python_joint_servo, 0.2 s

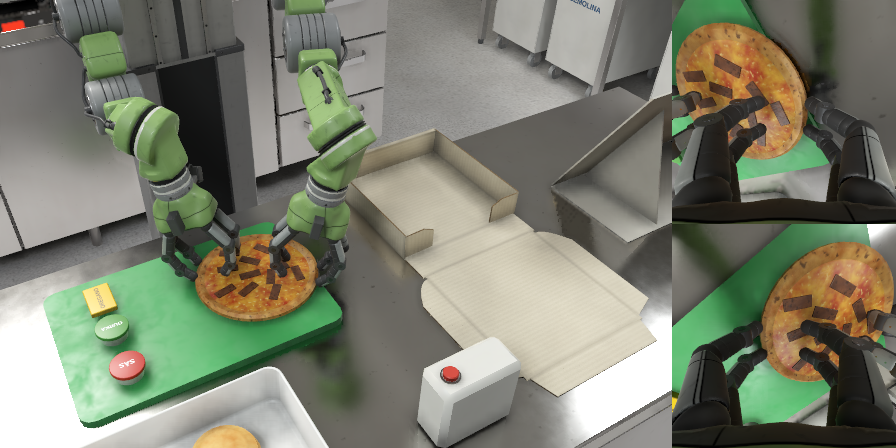R joints 3 -8 36 89 140 139 72, 493 -170 38, 14 20 -97, 53 81 25, 41, tips 19 -31 147, 18 26 146, -18 26 146, -18 -29 147. L joints -20 30 31 35 57 -124 -59, 572 -45 38, -14 -21 -97, 55 80 -25, 43, tips 18 30 147, 18 -29 146, -18 -29 146, -18 32 147. Torso joints 771. Base. Camera 1296 -390 780, -67 38 -63, 49 87 0
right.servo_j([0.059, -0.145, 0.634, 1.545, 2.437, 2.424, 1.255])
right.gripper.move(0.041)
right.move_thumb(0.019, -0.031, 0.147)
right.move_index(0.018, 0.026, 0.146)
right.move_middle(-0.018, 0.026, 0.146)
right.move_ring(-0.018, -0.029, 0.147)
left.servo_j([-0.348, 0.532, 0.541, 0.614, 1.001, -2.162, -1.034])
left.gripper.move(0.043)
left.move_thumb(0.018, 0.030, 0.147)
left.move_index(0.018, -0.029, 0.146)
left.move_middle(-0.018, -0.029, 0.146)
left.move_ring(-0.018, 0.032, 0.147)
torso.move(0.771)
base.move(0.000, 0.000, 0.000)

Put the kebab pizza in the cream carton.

right.servo_j([-0.017, -0.204, 0.619, 1.640, 2.424, 2.405, 1.424])
right.gripper.move(0.020)
right.move_thumb(0.019, -0.024, 0.145)
right.move_index(0.018, 0.020, 0.144)
right.move_middle(-0.018, 0.019, 0.144)
right.move_ring(-0.018, -0.020, 0.145)
left.servo_j([-0.328, 0.455, 0.606, 0.650, 1.050, -2.247, -1.091])
left.gripper.move(0.042)
left.move_thumb(0.018, 0.029, 0.147)
left.move_index(0.018, -0.029, 0.147)
left.move_middle(-0.018, -0.029, 0.147)
left.move_ring(-0.018, 0.028, 0.147)
